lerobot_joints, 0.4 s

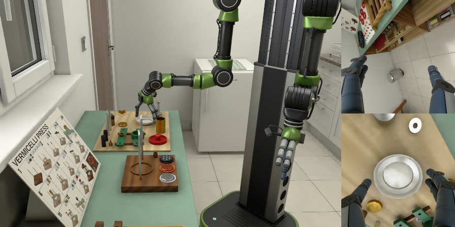R joints 39 -7 99 -26 -61 -137, 357 -504 45, -1 0 -100, -24 97 1, 118, tips 0 -68 146, 12 68 147, -12 67 147. L joints 20 -10 120 0 -104 0, 473 364 168, 67 24 -70, -66 -24 -71, 126, tips 0 75 145, 12 -74 147, -12 -74 147. Torso joints 728. Base. Camera 1292 731 683, -62 -69 -37, -74 67 1
{"right_j1.pos": 39.5, "right_j2.pos": -6.5, "right_j3.pos": 98.8, "right_j4.pos": -26.1, "right_j5.pos": -61.3, "right_j6.pos": -137.3, "right_grip.pos": 94, "right_thumb_x.pos": 0.0, "right_thumb_y.pos": -67.8, "right_thumb_z.pos": 145.6, "right_index_x.pos": 11.5, "right_index_y.pos": 67.7, "right_index_z.pos": 147.0, "right_middle_x.pos": -11.5, "right_middle_y.pos": 66.9, "right_middle_z.pos": 146.8, "left_j1.pos": 20.1, "left_j2.pos": -9.9, "left_j3.pos": 119.8, "left_j4.pos": -0.1, "left_j5.pos": -104.4, "left_j6.pos": -0.3, "left_grip.pos": 100, "left_thumb_x.pos": 0.0, "left_thumb_y.pos": 75.1, "left_thumb_z.pos": 145.5, "left_index_x.pos": 11.5, "left_index_y.pos": -74.0, "left_index_z.pos": 146.6, "left_middle_x.pos": -11.5, "left_middle_y.pos": -73.9, "left_middle_z.pos": 146.6, "t1.pos": 728.3, "forward.pos": 0.0, "left.pos": 0.0, "turn_left.pos": 0.0}

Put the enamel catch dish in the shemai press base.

{"right_j1.pos": 39.5, "right_j2.pos": -6.4, "right_j3.pos": 96.3, "right_j4.pos": -26.7, "right_j5.pos": -59.2, "right_j6.pos": -136.0, "right_grip.pos": 82, "right_thumb_x.pos": 0.0, "right_thumb_y.pos": -59.4, "right_thumb_z.pos": 145.6, "right_index_x.pos": 11.5, "right_index_y.pos": 61.1, "right_index_z.pos": 146.9, "right_middle_x.pos": -11.5, "right_middle_y.pos": 59.6, "right_middle_z.pos": 146.9, "left_j1.pos": 20.1, "left_j2.pos": -9.9, "left_j3.pos": 119.8, "left_j4.pos": -0.1, "left_j5.pos": -104.4, "left_j6.pos": -0.3, "left_grip.pos": 100, "left_thumb_x.pos": 0.0, "left_thumb_y.pos": 75.1, "left_thumb_z.pos": 145.5, "left_index_x.pos": 11.5, "left_index_y.pos": -74.1, "left_index_z.pos": 146.5, "left_middle_x.pos": -11.5, "left_middle_y.pos": -74.4, "left_middle_z.pos": 146.8, "t1.pos": 728.3, "forward.pos": 0.0, "left.pos": 0.0, "turn_left.pos": 0.0}
